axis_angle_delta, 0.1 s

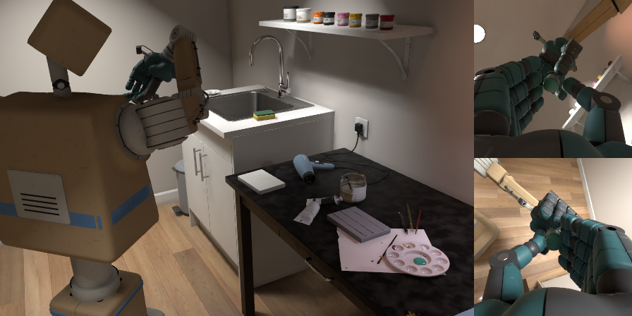R 611 169 1172, -12 68 -73, 79 51 35, 22, tips 0 -26 179, 43 23 183, 14 23 183, -14 23 183, -43 23 183. L 605 198 1135, 16 -55 82, 1 -83 -56, 38, tips 0 32 180, 43 -31 184, 14 -31 184, -14 -31 184, -43 -31 184. Camera -755 -709 1525, 87 33 -37, 33 -94 -5

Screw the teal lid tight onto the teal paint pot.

right position: 0.0 0.0 0.0; gripper: 0.8; thumb: 0.0 1.0 -0.3; index: 0.0 -0.6 -0.2; middle: 0.0 -0.7 -0.2; ring: 0.0 -0.7 -0.2; little: 0.0 -0.6 -0.2
left position: 0.0 0.0 0.0; gripper: 3.9; thumb: 0.0 0.1 0.1; index: 0.0 0.0 0.0; middle: 0.0 0.0 0.0; ring: 0.0 0.0 0.0; little: 0.0 0.0 0.0
